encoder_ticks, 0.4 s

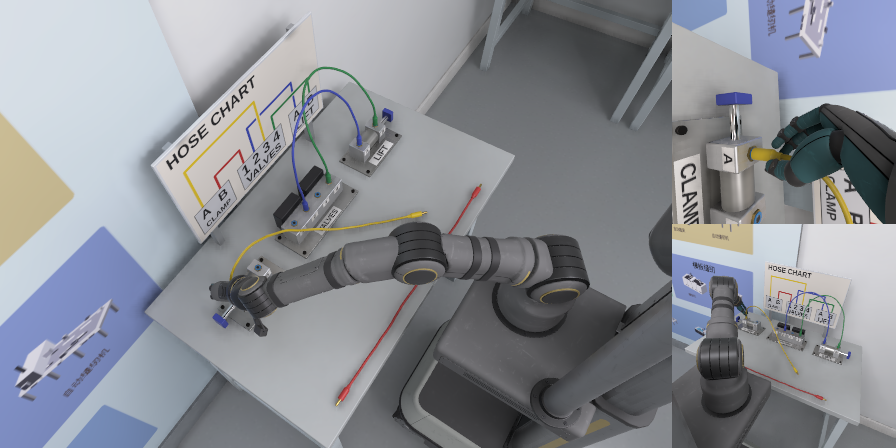R joints -36 62 3 58 121 -36 -142, 618 304 95, 25 -43 -87, 87 50 0, 13, tips 13 28 104, 20 54 105, 5 53 105. Torso joints 578. Base. Camera 111 510 1152, 33 -38 -86, -82 -56 -7
1643,2758,2080,2705,3429,1644,436,13,13,28,104,20,54,105,5,53,105,578,0,0,2048

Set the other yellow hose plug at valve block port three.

1643,2759,2080,2704,3429,1643,435,26,13,20,104,20,59,105,5,58,105,578,0,0,2048
